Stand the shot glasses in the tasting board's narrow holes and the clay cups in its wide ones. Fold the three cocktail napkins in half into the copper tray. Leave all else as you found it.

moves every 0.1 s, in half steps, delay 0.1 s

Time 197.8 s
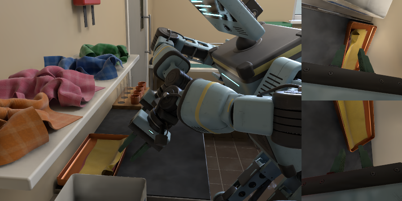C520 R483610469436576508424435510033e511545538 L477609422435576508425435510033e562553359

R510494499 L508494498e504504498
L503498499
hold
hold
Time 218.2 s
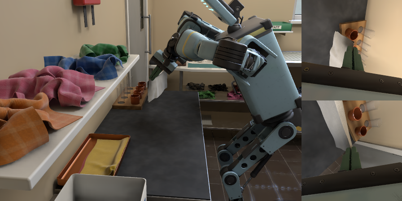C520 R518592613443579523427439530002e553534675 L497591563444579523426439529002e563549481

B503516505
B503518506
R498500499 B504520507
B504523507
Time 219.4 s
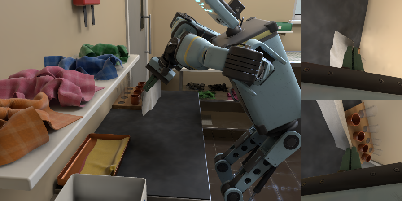C520 R508592575442579519425439525002e538534638 L491592523442579519424439524002e563549444

B507538512
B507538513
B507538513
B507539513
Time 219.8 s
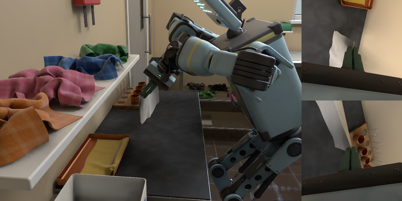C520 R503592552441579516424439521002e532534618 L489592499441579516423439521002e564549426

B507539513
B506539513
B506538512
B507537512
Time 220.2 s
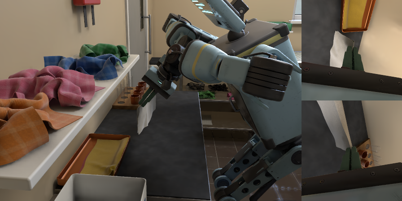C520 R501592532441579514423439519002e526534597 L488592479441579514423439518002e566549406

B507537512
B506536512
B506534511
B506533511
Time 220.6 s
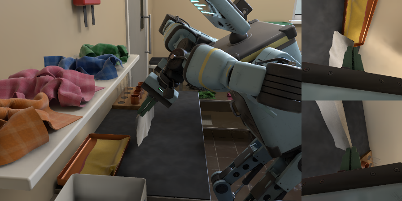C520 R498592512440579512422439516002e521534577 L487592458440579512422439515002e568549388

B506531510
B505529509
B505527509
B505526509
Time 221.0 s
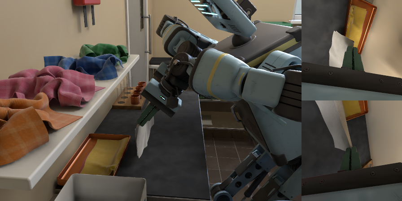C520 R497592491440579510422439513002e518534560 L488592437440579510422439512002e571549373

B504523508
B504520506
B503518506
B503516505
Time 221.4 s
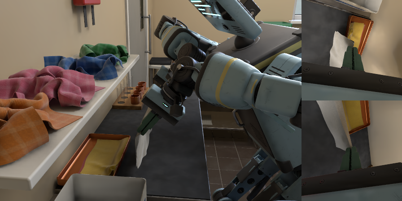C520 R496592479439579509422439511002e515534547 L488592425440579509421439511002e573549361

B502513504
B502510503
B501506502
B501503501
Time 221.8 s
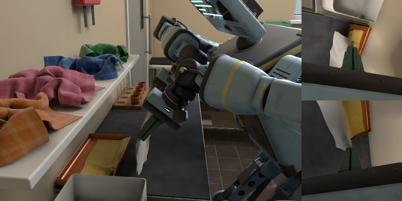C520 R496592470439579508422439510002e514534540 L489592416440579508421439510002e574549355

hold
hold
hold
hold
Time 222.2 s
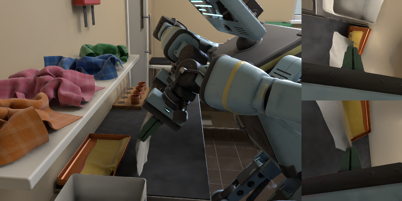C520 R496592470439579507422439510002e514534539 L489592415440579507421439509002e574549354

hold
hold
hold
hold
R494500501501500503500 L497498501501500503500
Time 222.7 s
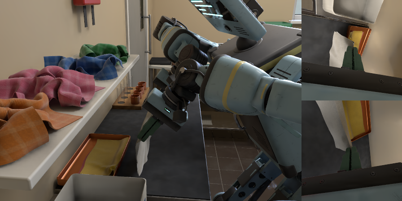C520 R496592470439579507422439510002e514534539 L489592415440579507421439509002e574549354

R489500502 L492498502500500504500
R479500503502500508500 L481498504500500507500
R468500506501500513500 L470498507501500513500
R460498507503500518500 L459498509503502518500
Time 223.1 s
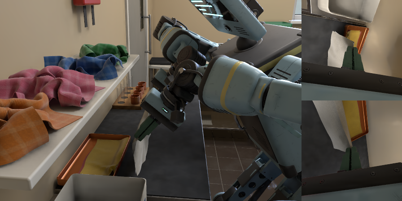C520 R492592470436576508424435509002e514534539 L486591416436577508424436509002e573549354

R451496509503500521500 L450496508502502523500
R450496508502500523500 L447496509504500524500
R447496509502502523500 L446496510504500524500
R446496510502502523500 L446498510502500523500
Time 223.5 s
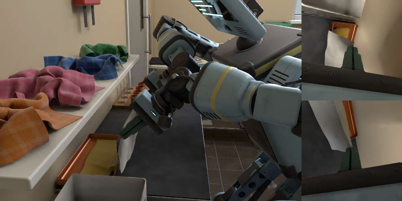C520 R482592472425565510436424508002e514534539 L475591418425565510436424508002e569550356

R444498509502500523500 L446500510503502521500e469518511
R444500509503500518500 L444500509503502518500
R444504509503500514500 L441502510502500516500
R442506508501500510500 L441504510502500511500
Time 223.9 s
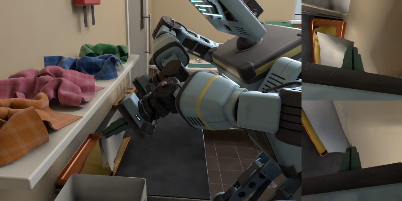C520 R469591474416553512447415507002e513535539 L462590420416553511447415507002e563552358

R441506510499500509500 L443508511502500508500
R444510509 L444512509
R445514508501500503500 L445514508501500503500
R445516508e494514501 L445516508e462510526
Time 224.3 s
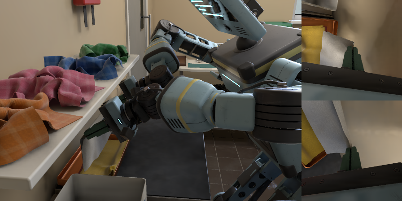C520 R458593476414549512452413507002e512538541 L451592422414549511452413506002e554553363

R448520507501500498500 L447520509498500499500e461514527
R456518505499500497500 L455518507e467508526
R465514506 L465512506499500497500
R478508505 L479508503
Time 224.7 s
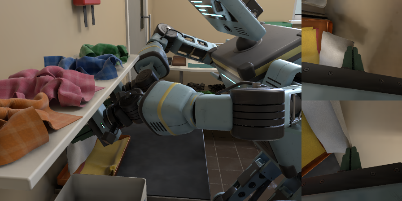C520 R446598478414549512451413507002e510542541 L438597424414549511451413507002e546555369

R489502502 L487504501
R496502500
hold
R500500500
